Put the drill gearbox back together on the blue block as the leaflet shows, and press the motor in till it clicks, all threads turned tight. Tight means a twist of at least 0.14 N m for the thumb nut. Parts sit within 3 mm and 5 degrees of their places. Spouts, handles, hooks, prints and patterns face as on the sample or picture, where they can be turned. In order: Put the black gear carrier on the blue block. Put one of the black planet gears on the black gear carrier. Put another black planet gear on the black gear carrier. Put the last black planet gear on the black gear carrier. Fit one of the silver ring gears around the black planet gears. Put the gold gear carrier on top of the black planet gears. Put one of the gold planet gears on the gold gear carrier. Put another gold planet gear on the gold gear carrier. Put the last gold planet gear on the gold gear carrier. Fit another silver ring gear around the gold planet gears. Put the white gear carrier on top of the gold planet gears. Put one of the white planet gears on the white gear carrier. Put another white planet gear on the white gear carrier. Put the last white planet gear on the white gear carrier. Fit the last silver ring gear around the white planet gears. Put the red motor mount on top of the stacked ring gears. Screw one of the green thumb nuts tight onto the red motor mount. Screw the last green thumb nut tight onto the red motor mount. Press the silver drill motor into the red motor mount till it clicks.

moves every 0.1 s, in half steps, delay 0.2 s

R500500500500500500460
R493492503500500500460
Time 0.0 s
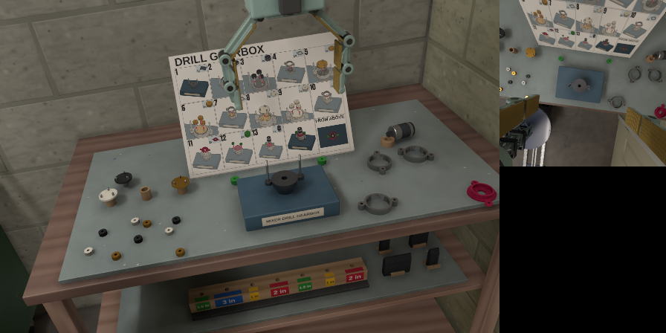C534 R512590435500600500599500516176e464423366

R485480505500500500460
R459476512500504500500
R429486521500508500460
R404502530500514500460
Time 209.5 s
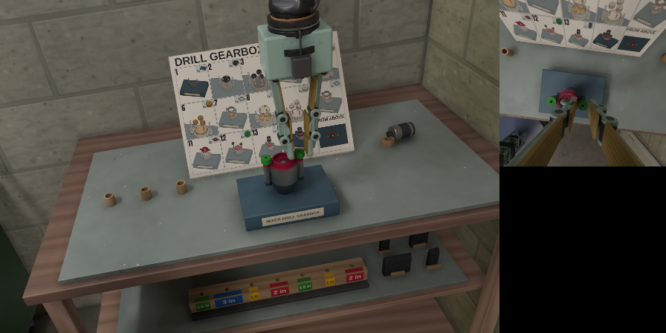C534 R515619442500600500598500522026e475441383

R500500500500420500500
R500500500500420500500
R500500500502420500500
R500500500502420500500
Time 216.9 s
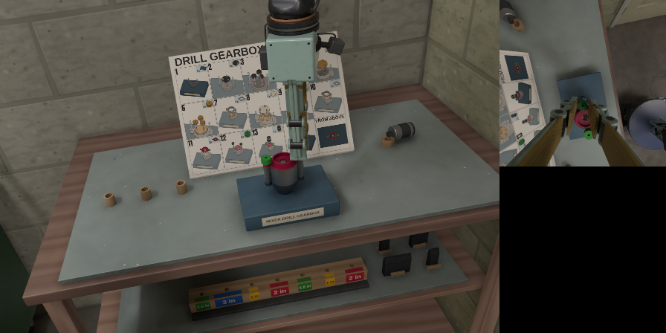C534 R515620441500600500490500401026e475441383

R500500500500420500500
R500500500500418500500
R500500500500420500500
R500500500500420500500
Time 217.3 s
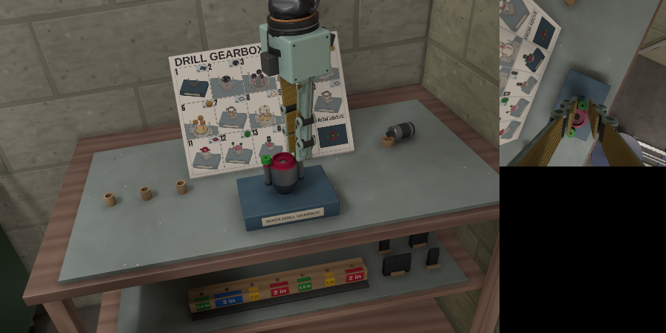C534 R515620441500600500548500412026e475441383

R500500500500420500500
R500500500500420500500
R500500500500420500500
R500500500500420500500
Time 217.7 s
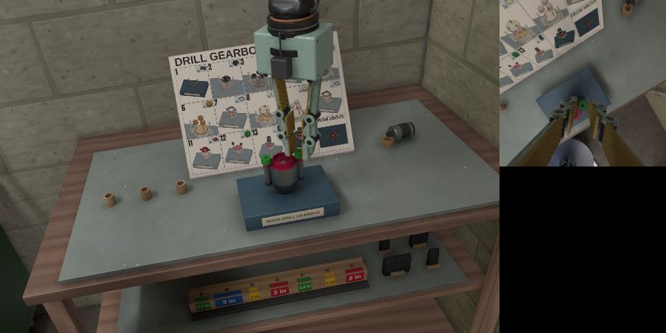C534 R515620441500600500590500456026e475441383

R500500500500418500500
R500500500500418500500
R500500500500420500500
R500500500500420500500
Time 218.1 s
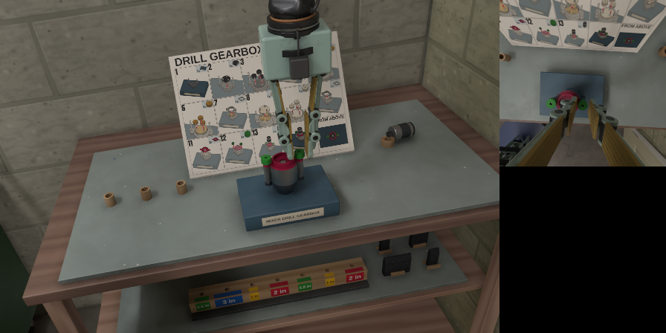C534 R515620441500600500600500508026e475441383

R500500500500420500500
R500500500500420500500
R500500500500420500500
R500500500500420500500
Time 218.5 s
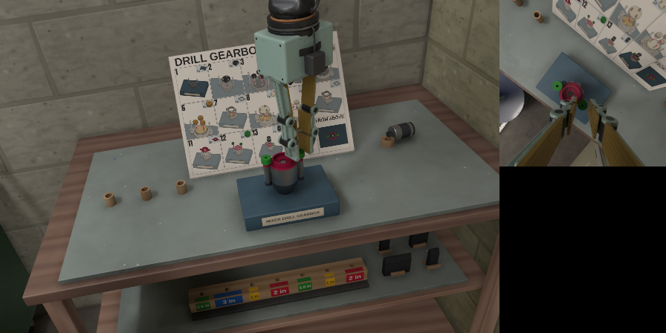C534 R515620441500600500577500563026e475441383

R500500500500420500500
R500500500500420500500
R500500500502420500500
R500500500502420500500
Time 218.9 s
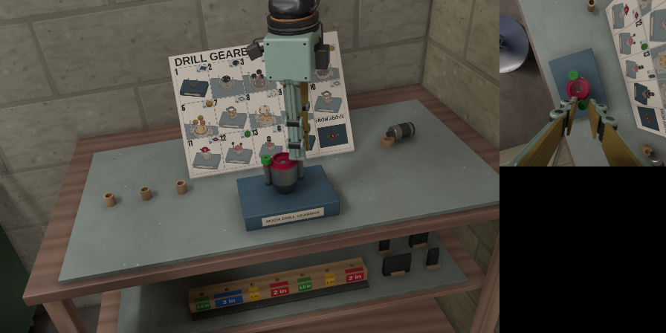C534 R515620441500600500528500596026e475441383

R500500500500420500486
R500500502500440500500
R500500500500472500500
hold
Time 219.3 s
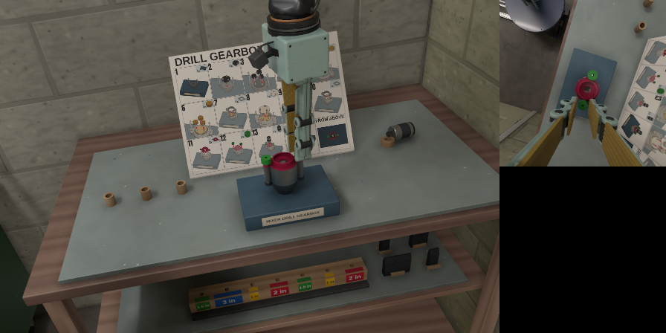C534 R515620441500600500462500593026e475441383

hold
hold
R500498500500502500500
R500498500500522500490
R500500500500554500500
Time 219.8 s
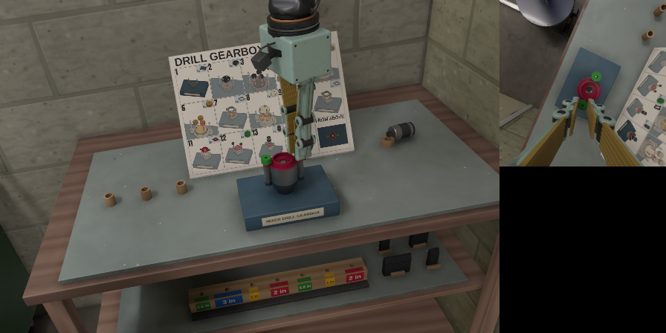C534 R515620441500600500457500590019e475441383

R500500500500574500500
R500500500500580500500
R500500500500580500500
R500500500500582500500
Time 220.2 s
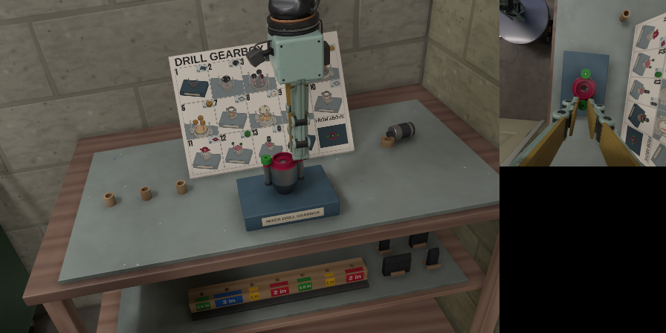C534 R515620441500600500489500599019e475441383

R500500500500582500500
R500500500500580500500
R500500502500580500500
R500500502500580500500
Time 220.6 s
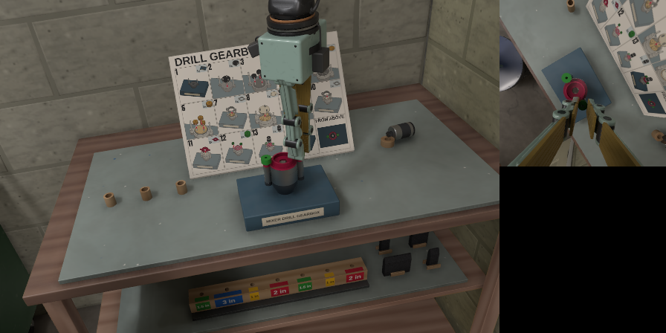C534 R515620441500600500548500588019e475441383

R500498500500580500500
R500500500500580500500
R500500500500580500500
R500500500500582502500
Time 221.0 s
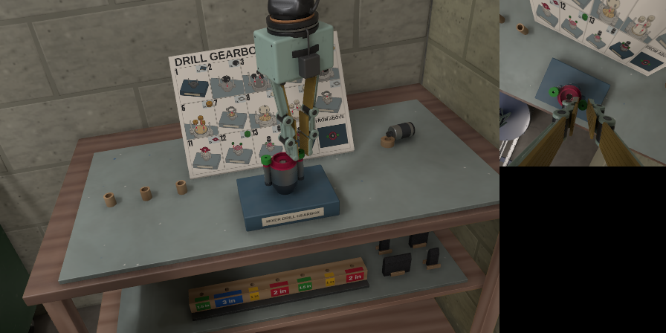C534 R515620441500600500593500538019e475441383

R500500500500582500500
R500498500500580500500
R500500502500580502500
R500500500500580500500
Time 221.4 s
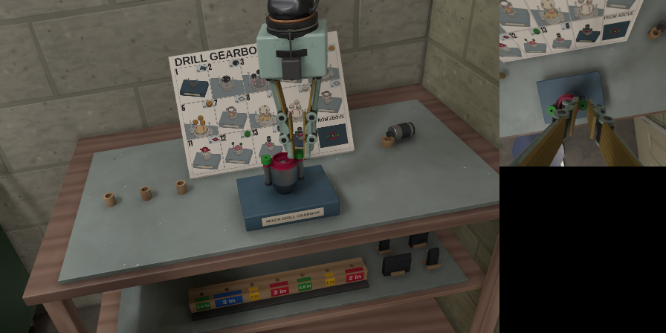C534 R515620441500600500598500478019e475441383

R500500500502580500500
R500500500502580500500
R500498500500582500500
R500498500500582500500
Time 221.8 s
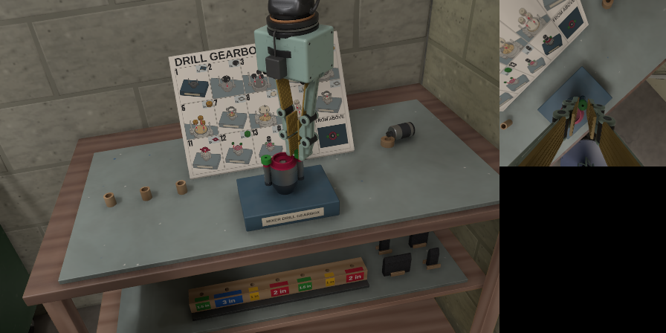C534 R515620441500600500568500426019e475441383

R500500500500580500500
R500500500500580500500
R500500500500580500500
R500498500500580500500
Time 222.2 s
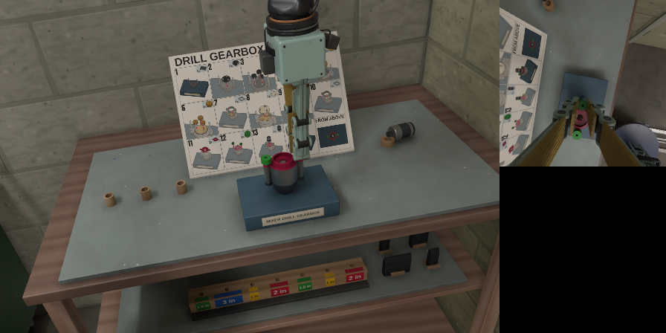C534 R515620441500600500513500401019e475441383

R500498500500580500500
R500500500500580500500
R500500500502582500500
R500500500502582500500
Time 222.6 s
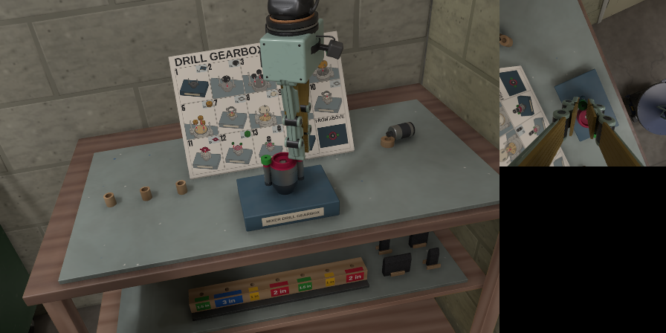C534 R515620441500600500455500411019e475441383

R500498500500580500500
R500498500500580500500
R500500500500580500500
R500500500500580500500
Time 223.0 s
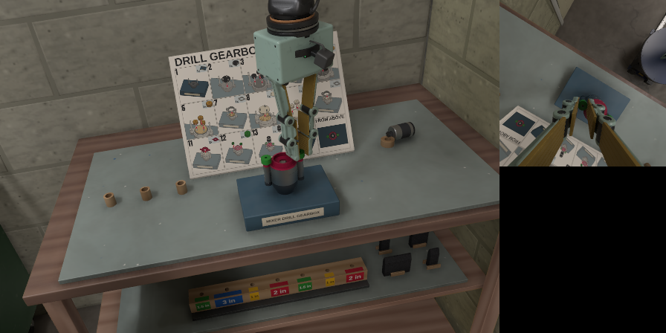C534 R515620441500600500412500453019e475441383

R500500500500580500500
R500498500500580500500
R500498500500570500510
R500498500500540500507
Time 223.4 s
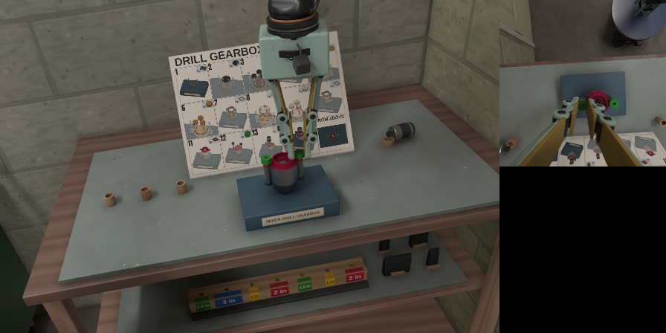C534 R515620441500600500401500512019e475441383

R500498500500514500500
hold
hold
hold
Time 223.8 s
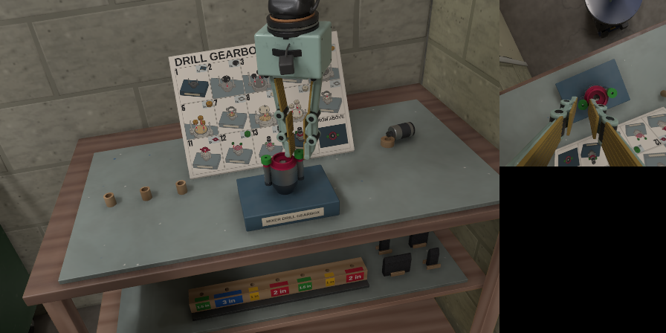C534 R515620441500600500407500537026e475441383

R500502500500464500500
R500502500500430500500
R500500500500416500500
R500498500500418500500
R500500500500418500500
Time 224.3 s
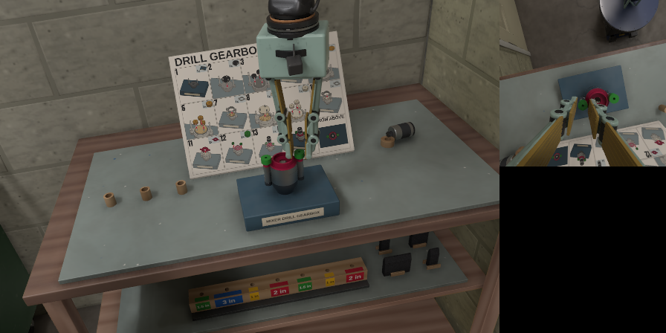C534 R515620441500600500401500512026e475441383

R500500500500418500500
R500500500500418500500
R500500500500418500500
R500500500500418500500
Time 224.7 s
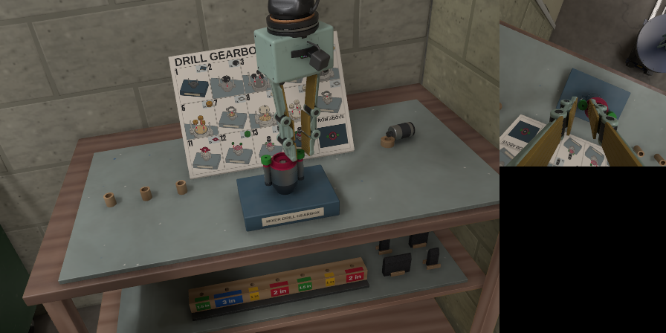C534 R515620441500600500412500452026e475441383

R500500500500416500500
R500500500500416500500
R500500500500418500500
R500500500500418500500
